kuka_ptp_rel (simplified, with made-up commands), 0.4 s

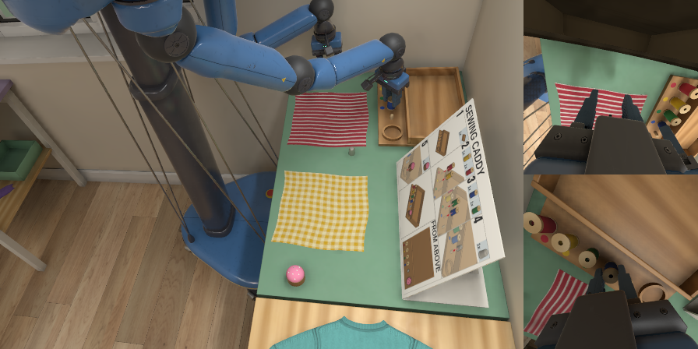R joints -39 40 44 1 -76 -7, 550 171 54, 10 11 -99, 72 -69 0, 27. L joints 17 -14 125 2 -105 74, 348 289 91, 10 0 -99, 99 1 10, 45. Torso joints 693. Base. Camera 431 -854 1026, -21 58 -79, 98 15 -15

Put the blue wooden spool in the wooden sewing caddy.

R: PTP_REL {A1 0.08, A2 0.01, A3 -0.17, A4 0.03, A5 0.21, A6 -0.07}
R: GRIP(41.9)
